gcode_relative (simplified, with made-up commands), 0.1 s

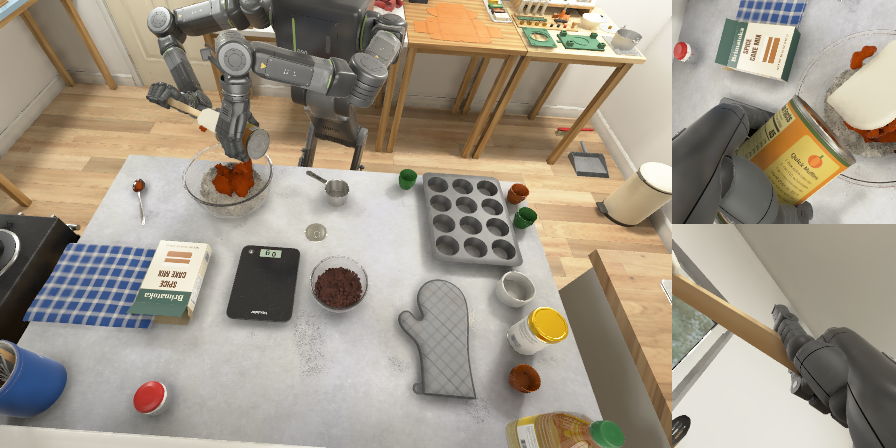R 503 -298 270, 100 2 3, -3 6 100, 0, tips 66 97 76, 23 44 58, 5 45 53, -13 42 47, -28 38 45. L 520 1 284, -39 20 -90, -85 31 43, 58, tips 17 -10 124, 20 -85 125, 4 -81 126, -12 -82 122, -27 -87 109. Base. Camera 1067 417 865, -55 -17 -82, -35 94 4

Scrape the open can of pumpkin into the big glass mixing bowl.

T1 G91 G1 X3.8 Y11.8 Z2.5 A0.3 B-0.2 C0.0 S0.0
T2 G91 G1 X0.0 Y0.0 Z0.0 A-0.1 B0.1 C0.0 S42.8
T2 M100 (little) -0.4 1.0 0.5
